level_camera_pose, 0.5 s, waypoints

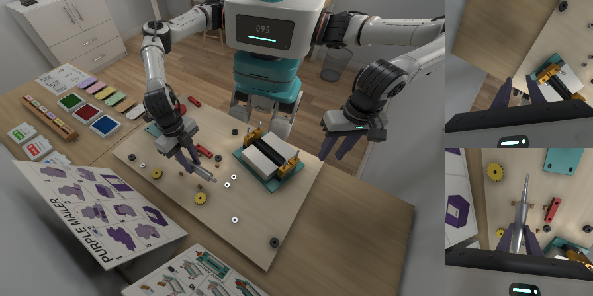R -131 586 357, 16 98 -12, 60 0 80, 29. L 293 515 336, 0 100 0, -100 0 -5, 40. Base. Camera 681, -4 81 59, 100 5 0
R467646339516598488560500580029 L573629334500600500400500495040 B500500500

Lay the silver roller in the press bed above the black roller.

R490631345515598486567501574000
